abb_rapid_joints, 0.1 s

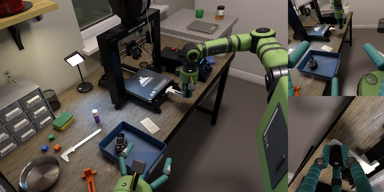R joints -18 86 10 111 -97 84 -118, 361 -445 842, 0 0 -100, 67 74 0, 24. L joints 33 42 -18 114 -63 73 -28, 416 71 1044, -4 -97 -24, -95 -3 30, 102. Torso joints 672. Camera 316 343 1511, 25 -71 -65, -96 -27 -7
T_ROB_R: MoveAbsJ [-18.3,85.6,10.1,110.9,-96.8,83.7,-117.6], vmax, fine, tool0;
T_ROB_R: g_MoveTo 24.5;
T_ROB_L: MoveAbsJ [33.1,42.4,-17.7,113.8,-62.7,72.7,-28.0], vmax, fine, tool0;
T_ROB_L: g_MoveTo 102.0;
Set_torso [672.2];

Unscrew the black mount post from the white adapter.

T_ROB_R: MoveAbsJ [-18.8,86.3,10.1,110.8,-96.2,83.0,-155.0], vmax, fine, tool0;
T_ROB_R: g_MoveTo 17.6;
